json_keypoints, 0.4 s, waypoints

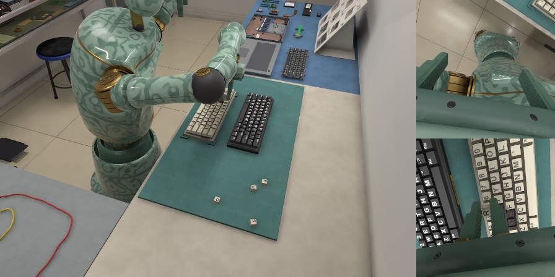R 480 -90 79, -5 -25 -97, -97 23 -1, 15. L 301 177 292, 0 0 -100, 0 -100 0, 110. Base. Camera 479 -936 697, -5 71 -70, 100 7 0
{"right": {"points": [486.0, -59.4, 194.7, 496.5, -93.7, 78.9, 462.7, -85.9, 78.7]}, "left": {"points": [301.0, 176.8, 412.2, 300.8, 111.5, 292.4, 300.6, 241.5, 292.0]}, "base": [0.0, 0.0, 0.000]}

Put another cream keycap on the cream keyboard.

{"right": {"points": [470.2, -45.6, 183.2, 477.1, -78.9, 67.0, 447.2, -71.2, 67.2]}, "left": {"points": [300.9, 176.4, 412.2, 300.8, 111.1, 292.4, 300.6, 241.1, 292.1]}}
